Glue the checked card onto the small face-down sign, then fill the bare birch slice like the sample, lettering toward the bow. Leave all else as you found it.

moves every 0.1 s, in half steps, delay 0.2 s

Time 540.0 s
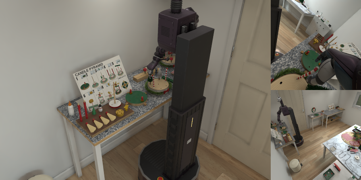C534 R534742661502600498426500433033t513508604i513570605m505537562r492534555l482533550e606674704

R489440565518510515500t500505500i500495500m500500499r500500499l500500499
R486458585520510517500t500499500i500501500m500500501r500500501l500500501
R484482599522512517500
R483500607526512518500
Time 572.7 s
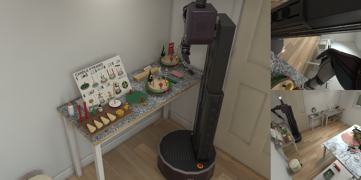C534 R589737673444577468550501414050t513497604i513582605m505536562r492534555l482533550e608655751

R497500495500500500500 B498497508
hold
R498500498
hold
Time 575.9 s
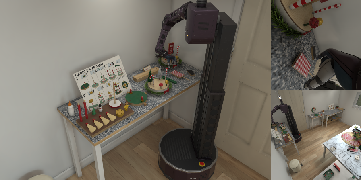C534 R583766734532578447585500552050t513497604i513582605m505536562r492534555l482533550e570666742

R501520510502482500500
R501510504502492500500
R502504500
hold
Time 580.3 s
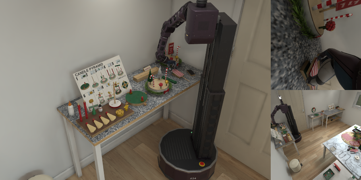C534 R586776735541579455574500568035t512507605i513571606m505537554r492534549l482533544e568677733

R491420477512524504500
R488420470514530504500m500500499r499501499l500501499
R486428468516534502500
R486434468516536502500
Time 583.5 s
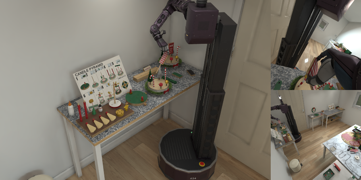C534 R560714694528595488530479407035t513507605i513571606m505537552r491535547l482535543e577639755

R481498475505534478500
R479498475505534478500
R479500475503532478500
R481504475503532478500
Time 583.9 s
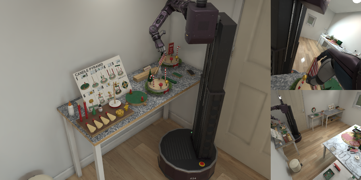C534 R556713690537591484508480402035t513507605i513571606m505537552r491535547l482535543e576639754

R481506477503532478500
R481508477503532478500
R479510477501530476500
R479514479501530476500
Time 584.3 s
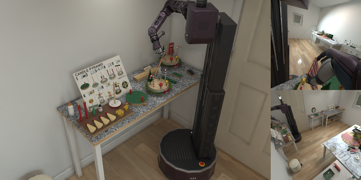C534 R552714685548584476480484403035t513507605i513571606m505537552r491535547l482535543e572642753

R479516479501532476500
R479520479501532476500
R479526479500530474500
R481534479498528473500
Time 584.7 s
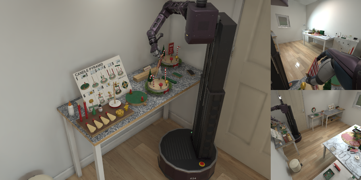C534 R548717681555576465458490410035t513507605i513571606m505537552r491535547l482535543e569645751

R482538481497526475500
R484540484499524480500
R488532486500518484500
R491522491499512490500
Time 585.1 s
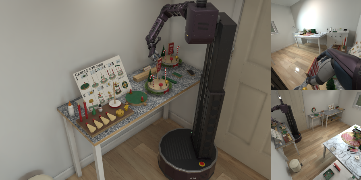C534 R544724677560565453441497419035t513507605i513571606m505537552r491535547l482535543e566651748

R495510493501506496500
hold
R502500498
hold
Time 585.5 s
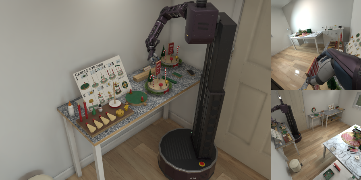C534 R543727676561562450436500423035t513507605i513571606m505537552r491535547l482535543e564654746

hold
hold
hold
hold
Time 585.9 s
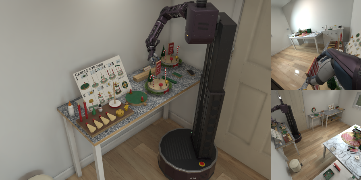C534 R543727676560562450436500423035t513507605i513571606m505537552r491535547l482535543e565654746

hold
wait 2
R502500500
R504500503
R503502505
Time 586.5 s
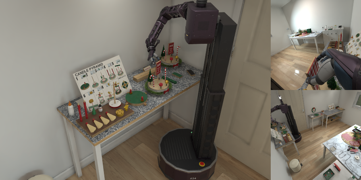C534 R543727676560562450436500423035t513507605i513571606m505537552r491535547l482535543e565654746

R505502505
R505502507
R505502507
R504504503
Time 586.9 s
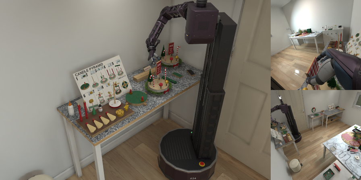C534 R544727677560562450436500423035t513507605i513571606m505537552r491535547l482535543e565654747

R504506499
R503506496
R501506496
hold
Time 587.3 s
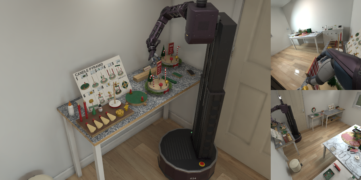C534 R545729678560562450436500423035t513507605i513571606m505537552r491535547l482535543e566654747

R501504496
hold
R501504496
hold
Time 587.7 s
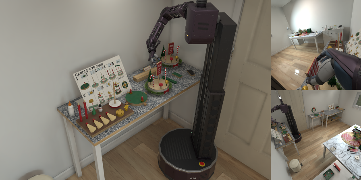C534 R545730678561562450436500423035t513507605i513571606m505537552r491535547l482535543e565655746

R501504496
hold
R500502498
R500504500
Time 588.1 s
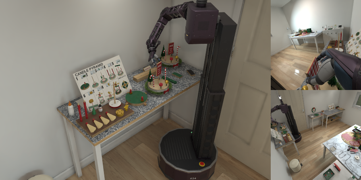C534 R545730678560562450436500423035t513507605i513571606m505537552r491535547l482535543e565655746

R500506500
R500508498
R500508498
R500508498500502500500
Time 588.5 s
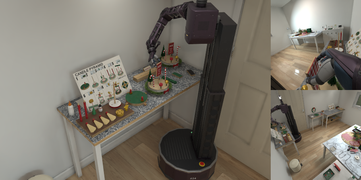C534 R545731678561562450436500423035t513507605i513571606m505537552r491535547l482535543e565656745

R502506498500506500500
R502506498500508500500
R502504500500508500500
R502504500500508500500
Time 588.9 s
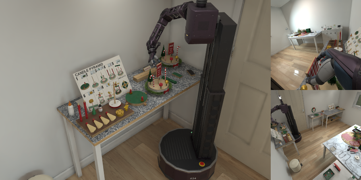C534 R545733678559562448434500424035t513507605i513571606m505537552r491535547l482535543e565657745

R500504500500508500500
R500504498500508500500
R502504498500508500500
R502504498502508500500
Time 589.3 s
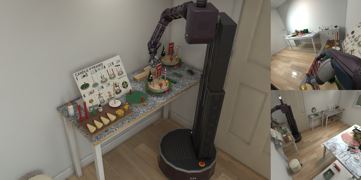C534 R545734678556562445430500429035t513507605i513571606m505537552r491535547l482535543e567658746

R502504498502510500500
R502504498
R500508498500504500500
R498510498
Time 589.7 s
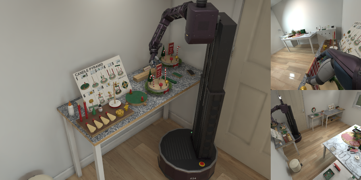C534 R545735678553562442426500433035t513507605i513571606m505537552r491535547l482535543e569658746

R500510498
R500510498
R500512498
R500510498
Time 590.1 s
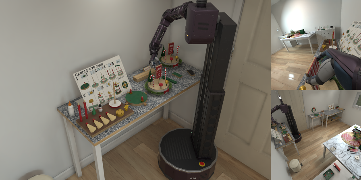C534 R545737678552562441426500433035t513507605i513571606m505537552r491535547l482535543e569659746

hold
R500498498
hold
hold
